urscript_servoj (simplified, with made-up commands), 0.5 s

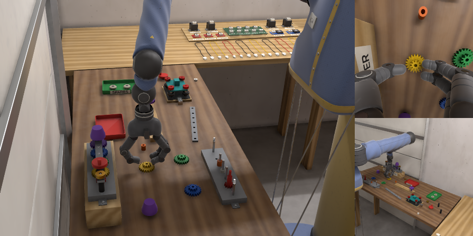R joints 99 6 -123 91 -59 8 -8, 752 80 31, 0 -1 -100, -100 -3 0, 33, tips 0 -29 158, 15 27 160, -15 27 160. Torso joints 794. Base. Camera 883 1310 915, -17 -85 -50, -98 18 2
servoj([1.7301, 0.1128, -2.1438, 1.5902, -1.0218, 0.1459, -0.1323])
rq_move(199)
set_thumb([0.000, -0.029, 0.158])
set_index([0.015, 0.027, 0.160])
set_middle([-0.015, 0.027, 0.160])
set_torso([0.794])
set_base([0.000, 0.000, 0.0000])

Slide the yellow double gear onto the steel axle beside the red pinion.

servoj([1.7155, 0.1087, -2.1600, 1.5852, -1.0004, 0.1303, -0.1682])
set_torso([0.795])
set_base([0.000, 0.000, 0.0001])
